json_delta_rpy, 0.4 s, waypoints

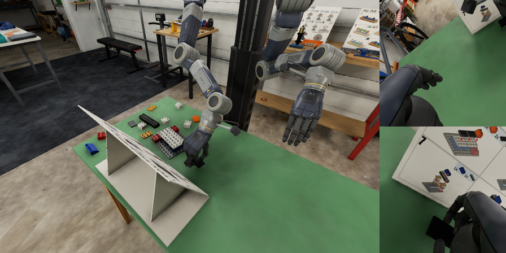R 511 144 27, -1 0 -100, 98 -18 -1, 16, tips 17 25 107, 17 67 107, 6 44 64, -9 41 57, -21 40 52. L 288 371 164, 0 0 -100, -99 -11 0, 96, tips 15 12 123, 21 -106 124, 4 -106 125, -13 -107 122, -28 -104 102. Base. Camera 855 416 563, -58 -51 -63, -65 76 -2

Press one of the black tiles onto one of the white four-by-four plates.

{"right": {"position": {"x": -5.6, "y": -30.9, "z": 5.7}, "rotation": {"roll": 0.8, "pitch": -0.5, "yaw": 0.0}, "grip": 0.01, "thumb": {"thumb_x": 0.0, "thumb_y": 6.9, "thumb_z": -3.0}, "index": {"index_x": 1.1, "index_y": -7.4, "index_z": -2.9}, "middle": {"middle_x": 0.0, "middle_y": 1.7, "middle_z": -1.7}, "ring": {"ring_x": -0.6, "ring_y": 2.5, "ring_z": -2.0}, "little": {"little_x": -0.2, "little_y": 1.4, "little_z": -1.4}}, "left": {"position": {"x": 0.1, "y": 0.3, "z": -0.3}}}
